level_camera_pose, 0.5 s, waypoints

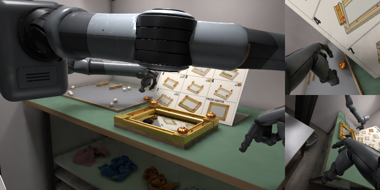R 293 290 591, -2 100 0, -62 -1 78, 71, tips 17 -13 122, 29 105 124, 6 43 75, -13 40 67. L 20 336 1413, -25 94 23, -51 7 -85, 27, tips 17 -16 108, 27 -76 109, 6 -44 75, -13 -40 66. Base. Camera 393, 0 25 97, 100 -1 0
R573572398498600500438499578071t500500500i500500500m500500500r500500500 L505584603475594523449507415027t500500500i500500500m500500500r500500500 B500500500

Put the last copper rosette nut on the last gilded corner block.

R573572398498600500438499578070 L505596604475594523449508415027i500499500m500499500r500500499
